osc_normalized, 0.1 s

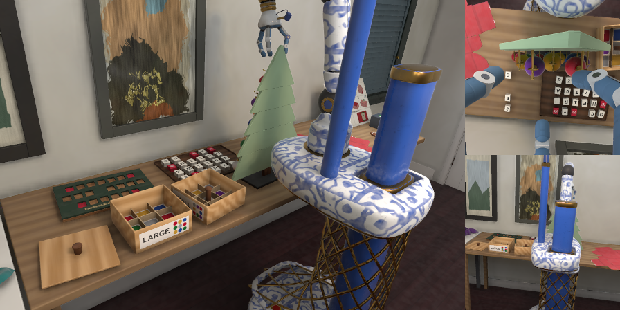R 396 -26 522, -25 -3 -97, 43 89 -14, 76, tips 0 -52 147, 37 21 147, -37 21 147. Base. Camera -538 944 707, 69 -59 -43, -63 -78 6

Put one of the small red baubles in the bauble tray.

[-0.023, 0.106, -0.080, -0.049, 0.042, -0.030, 0.20, 0.000, 0.016, 0.000, -0.011, -0.010, 0.000, 0.018, -0.010, 0.000, 0.000, 0.000, 0.000]
